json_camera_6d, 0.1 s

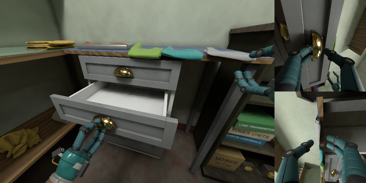R 297 -68 257, 12 -53 84, 1 84 54, 34, tips 0 -26 145, 12 25 146, -12 25 146. L -132 116 341, 36 -69 62, -11 -70 -71, 15, tips 0 18 144, 12 -14 146, -12 -16 147. Base. Head 17 29. Camera 875, 0 -88 -48
{"right": {"position": [0.297, -0.068, 0.257], "rotation": [0.992, 0.055, -0.109, 0.012, 0.844, 0.536], "gripper": 0.034, "thumb": [0.000, -0.026, 0.145], "index": [0.012, 0.025, 0.146], "middle": [-0.012, 0.025, 0.146]}, "left": {"position": [-0.132, 0.116, 0.341], "rotation": [-0.925, -0.189, 0.331, -0.111, -0.697, -0.709], "gripper": 0.015, "thumb": [0.000, 0.018, 0.144], "index": [0.012, -0.014, 0.146], "middle": [-0.012, -0.016, 0.147]}, "base": [0.000, 0.000, 0.000], "head": [0.299, 0.499]}

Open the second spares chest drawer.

{"right": {"position": [0.297, -0.068, 0.257], "rotation": [0.992, 0.056, -0.110, 0.012, 0.844, 0.536], "gripper": 0.034, "thumb": [0.000, -0.026, 0.145], "index": [0.012, 0.025, 0.146], "middle": [-0.012, 0.025, 0.146]}, "left": {"position": [-0.136, 0.125, 0.332], "rotation": [-0.924, -0.189, 0.334, -0.105, -0.712, -0.694], "gripper": 0.000, "thumb": [0.000, -0.004, 0.134], "index": [0.012, 0.001, 0.140], "middle": [-0.012, 0.001, 0.139]}, "base": [0.000, 0.000, 0.000], "head": [0.299, 0.498]}
